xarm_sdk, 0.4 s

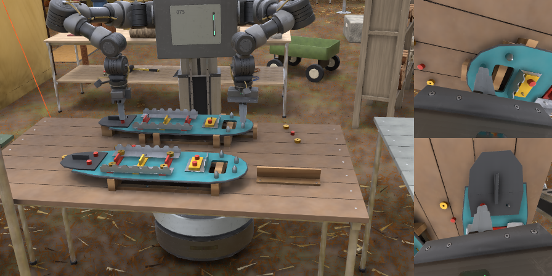R 431 -297 85, 0 0 -100, -100 -3 0, 0. L 500 176 88, 0 0 -100, -15 -99 0, 0. Base. Camera 2114 62 734, -91 -1 -41, 0 100 -3
right.set_servo_cartesian([431.2, -297.3, 85.0, 180.0, -0.2, -88.4])
right.set_gripper_position(0)
left.set_servo_cartesian([500.4, 175.7, 88.4, 179.9, 0.0, -8.7])
left.set_gripper_position(0)
base.move(0.0, 0.0, 0.0)

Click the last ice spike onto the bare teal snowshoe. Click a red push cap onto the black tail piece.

right.set_servo_cartesian([431.3, -297.2, 71.6, 180.0, -0.1, -88.4])
left.set_servo_cartesian([500.4, 175.3, 74.5, 179.9, 0.0, -8.7])
base.move(-0.1, 0.0, 0.0)
